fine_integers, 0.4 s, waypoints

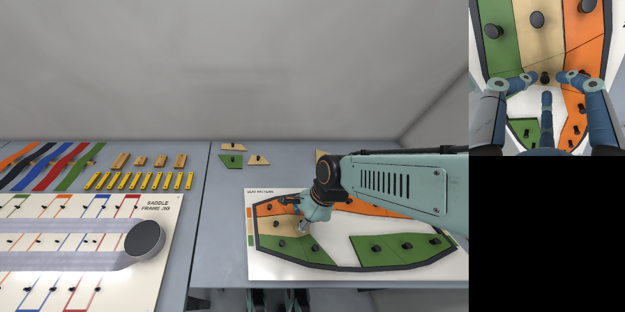R 272 -12 58, 3 -1 -100, 83 -56 3, 31, tips 0 -24 147, 20 12 147, -20 12 147. Base. Head 0 46. Camera 67 210 562, 70 0 -72, 0 -100 0
27234,-1246,5777,27522,14633,264,3134,0,-2378,14691,2034,1213,14662,-2038,1180,14679,0,0,0,6,8023

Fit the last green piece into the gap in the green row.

38760,7784,6606,24818,19042,175,3232,0,-2349,14684,2040,1228,14658,-2118,1247,14674,7,-19,0,3,8025
